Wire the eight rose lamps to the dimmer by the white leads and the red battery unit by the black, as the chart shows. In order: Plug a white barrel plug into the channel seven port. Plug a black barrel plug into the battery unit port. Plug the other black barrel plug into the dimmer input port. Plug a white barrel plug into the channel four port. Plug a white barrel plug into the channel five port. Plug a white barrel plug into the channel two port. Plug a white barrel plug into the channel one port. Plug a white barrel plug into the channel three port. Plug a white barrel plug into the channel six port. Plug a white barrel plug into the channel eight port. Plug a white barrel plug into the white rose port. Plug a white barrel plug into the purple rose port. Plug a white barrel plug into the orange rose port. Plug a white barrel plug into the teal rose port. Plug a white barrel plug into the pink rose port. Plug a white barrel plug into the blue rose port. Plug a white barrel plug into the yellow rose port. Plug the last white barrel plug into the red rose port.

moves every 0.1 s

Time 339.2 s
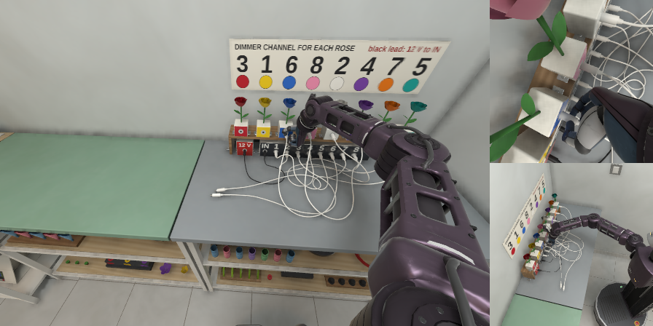C543 R538606402429551549557582497000t514530589i515548592m506538552r491536547l481535542e575559316

R498498498t502511494i503488493
Rt500499500i500499500
Rt500498500i500502500
Rt500496501i500503500
Rt500495500i500505499m500499502r500500501l500500501
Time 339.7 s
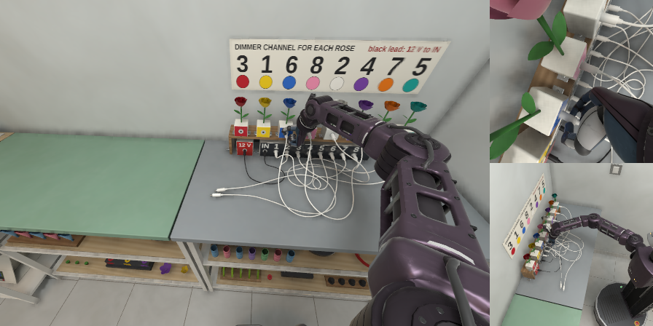C543 R537605402429551549557582497005t514527590i515552592m506537552r491536547l481535542e575559316

Rt500495500i499505499m500499506r500500503l500499503
Rt500498500i499504499m500499507r500499504l501498505
Ri500501500m500500507r500498506l501499503
Rl501498503
Rt501500500l501499502
